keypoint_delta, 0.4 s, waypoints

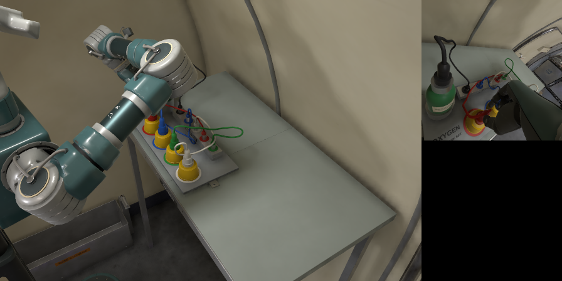R -184 673 924, 5 99 12, 93 0 -37, 8, tips 15 31 125, 15 64 126, 6 43 74, -10 41 66, -22 39 60. Base. Camera 794, 0 67 74, 100 0 0

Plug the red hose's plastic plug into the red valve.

R501501503506500497493500503t500509500i501491500m500500500r500500500l500500499
